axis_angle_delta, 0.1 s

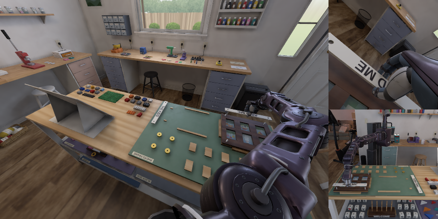R 176 -788 89, 0 0 -100, 50 -87 0, 24, tips 12 20 104, 20 56 105, 5 56 105, -8 35 47, -19 35 43. Base. Camera 115 -58 564, 59 -48 -65, -63 -77 0

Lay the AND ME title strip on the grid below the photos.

position: -0.1 0.1 -0.4; gripper: 0.9; thumb: 0.1 1.2 -0.3; index: -0.1 -0.5 -0.1; middle: 0.0 -0.6 -0.2; ring: 0.0 0.0 0.0; little: 0.0 0.0 0.0
base: 0.0 0.0 0.0
